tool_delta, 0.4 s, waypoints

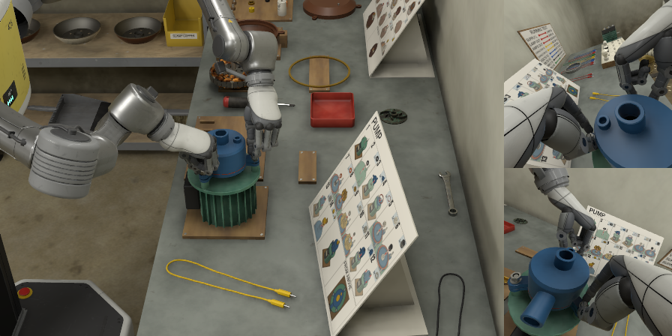R -152 1076 1468, 7 98 21, 98 -3 -17, 1, tips 16 38 134, 17 63 136, 7 47 77, -11 44 69. L -41 1075 1527, -19 98 -10, -34 3 94, 0, tips 17 -39 135, 17 -65 136, 7 -47 80, -11 -43 71. Base. Camera 1246, -2 59 81, 100 4 0

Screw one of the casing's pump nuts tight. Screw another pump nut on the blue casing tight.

R500500501500500500499t501513496i502485495m500500498r500500498 L499500501500500500501t505461479i508539478m500500494r500500495 B500500500
